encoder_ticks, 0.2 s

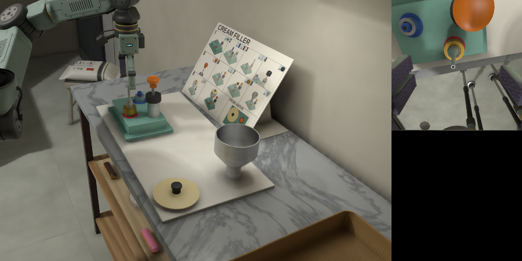R joints -63 109 62 112 61 106 146, 613 12 187, 0 -1 -100, -40 -91 0, 107. Torso joints 585. Camera 79 -909 664, 56 64 -53, 77 -64 5
1331,3285,2758,3324,2743,3257,3707,107,585

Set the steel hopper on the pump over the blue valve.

1403,3331,2754,3262,2715,3271,3676,120,585
